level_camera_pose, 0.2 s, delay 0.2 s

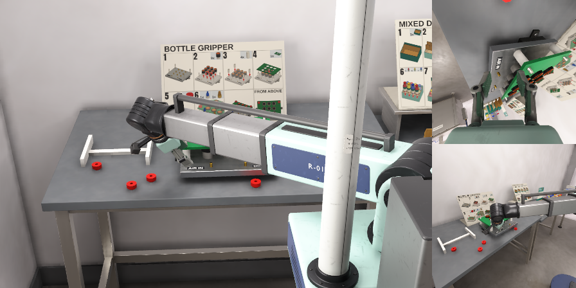R -112 823 1466, 39 78 48, -26 -41 87, 51. Camera 923, -1 48 88, 100 3 0
R472706616539578548474459587051

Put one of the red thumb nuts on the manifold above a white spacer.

R454702621517596523448489585048
